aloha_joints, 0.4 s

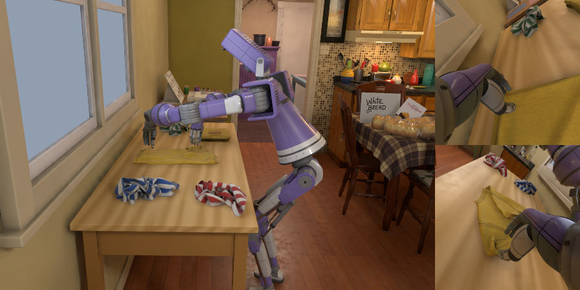R joints 99 39 -84 100 101 -55 -46, 456 -20 846, -1 5 -100, -11 99 5, 41, tips 15 19 124, 21 75 125, 4 75 125, -13 75 122. L joints 108 35 -91 64 102 -42 -26, 666 141 849, 3 -4 -100, -68 73 -5, 31, tips 15 -23 124, 21 -70 125, 4 -70 125, -13 -70 122. Torso joints 392. Base. Camera -308 1796 1450, 32 -90 -30, -94 -34 2
[1.876, 0.611, -1.589, 1.113, 1.775, -0.728, -0.462, 0.32, 0.015, -0.023, 0.124, 0.021, -0.070, 0.125, 0.004, -0.070, 0.125, -0.013, -0.070, 0.122, 1.724, 0.684, -1.465, 1.741, 1.759, -0.962, -0.803, 0.43, 0.015, 0.019, 0.124, 0.021, 0.075, 0.125, 0.004, 0.075, 0.125, -0.013, 0.075, 0.122, 0.392, 0.000, 0.000, 0.000]

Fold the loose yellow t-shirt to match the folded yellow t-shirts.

[1.849, 0.560, -1.586, 1.066, 1.761, -0.703, -0.464, 0.32, 0.014, -0.023, 0.124, 0.021, -0.070, 0.125, 0.004, -0.070, 0.125, -0.013, -0.070, 0.122, 1.705, 0.670, -1.470, 1.727, 1.749, -0.953, -0.818, 0.43, 0.015, 0.019, 0.124, 0.020, 0.075, 0.125, 0.004, 0.075, 0.125, -0.013, 0.076, 0.122, 0.392, 0.000, 0.000, 0.000]
